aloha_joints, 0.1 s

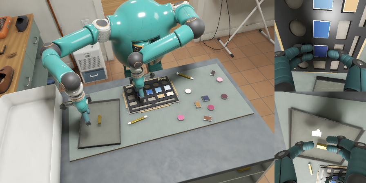R joints 105 82 -68 83 -81 97 17, 554 -383 86, 0 0 -100, -99 -16 0, 27, tips 0 -23 129, 12 21 130, -12 22 130. L joints 132 24 -92 85 -70 76 85, 436 -113 20, 0 0 -100, 100 0 0, 33, tips 0 25 129, 12 -24 130, -12 -24 130. Torso joints 400. Base. Camera 1187 -213 877, -67 8 -74, 22 97 -10
[2.300, 0.410, -1.611, 1.487, -1.229, 1.319, 1.491, 0.26, 0.000, 0.025, 0.129, 0.012, -0.024, 0.130, -0.012, -0.024, 0.130, 1.833, 1.431, -1.188, 1.447, -1.416, 1.690, 0.301, 0.22, 0.000, -0.023, 0.129, 0.012, 0.021, 0.130, -0.012, 0.022, 0.130, 0.400, 0.000, 0.000, 0.000]

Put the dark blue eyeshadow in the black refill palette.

[2.301, 0.411, -1.610, 1.487, -1.228, 1.321, 1.491, 0.30, 0.000, 0.028, 0.129, 0.012, -0.027, 0.131, -0.012, -0.026, 0.131, 1.834, 1.431, -1.188, 1.447, -1.416, 1.690, 0.301, 0.22, 0.000, -0.022, 0.129, 0.012, 0.021, 0.130, -0.012, 0.022, 0.130, 0.400, 0.000, 0.000, 0.000]
